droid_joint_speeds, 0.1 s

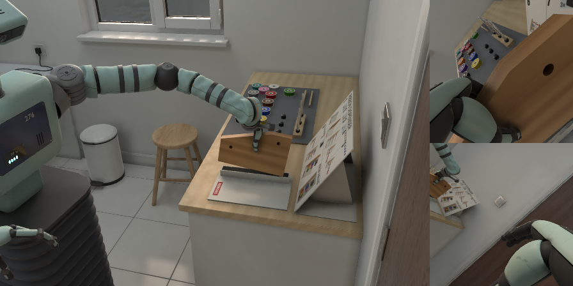R joints 9 137 -30 127 -113 -39 -121, 398 -302 340, 35 35 -87, 61 61 50, 81, tips 13 -10 103, 18 89 104, 3 90 105. L joints 74 61 -84 53 98 -99 141, 563 522 135, 1 -6 -100, 12 -99 6, 19, tips 14 -22 105, 19 -53 106, 3 -53 105. Torso joints 291. Base. Camera 931 -651 875, -35 79 -51, 92 39 -5

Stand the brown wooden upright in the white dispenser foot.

[0.00, 0.00, 0.00, 0.00, 0.00, 0.00, 0.00, 0.00, 0.000, 0.000, 0.000, 0.000, 0.000, 0.000, 0.000, 0.000, 0.000, -0.03, -0.02, 0.01, -0.07, -0.03, 0.06, -0.06, 0.95, 0.000, 0.000, 0.000, 0.000, 0.000, 0.000, 0.000, 0.000, 0.000, 0.000, 0.000, 0.000, 0.00]
